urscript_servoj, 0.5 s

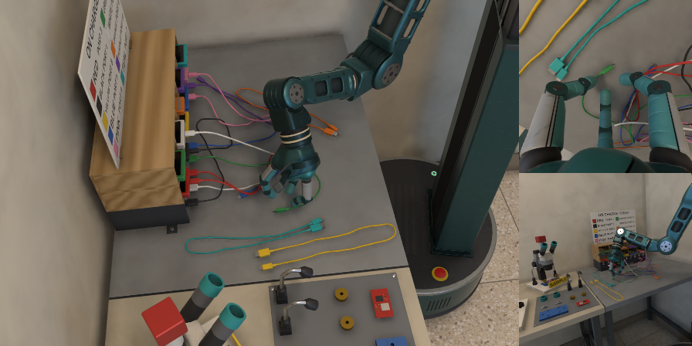R joints -46 19 94 35 -100 100, 349 347 52, 17 4 -98, 67 -74 8, 28, tips 0 -24 153, 28 16 153, -9 5 152. Torso joints 654. Base. Camera 245 1081 1058, 13 -61 -78, -99 -14 -6
servoj([-0.7995, 0.3267, 1.6413, 0.6169, -1.7433, 1.7491])
rq_move(207)
set_thumb([0.000, -0.024, 0.153])
set_index([0.028, 0.016, 0.153])
set_middle([-0.009, 0.005, 0.152])
set_torso([0.654])
set_base([0.000, 0.000, 0.0000])

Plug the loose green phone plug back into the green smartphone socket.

servoj([-0.7972, 0.3298, 1.6394, 0.6216, -1.7543, 1.7531])
set_base([0.000, 0.000, -0.0001])
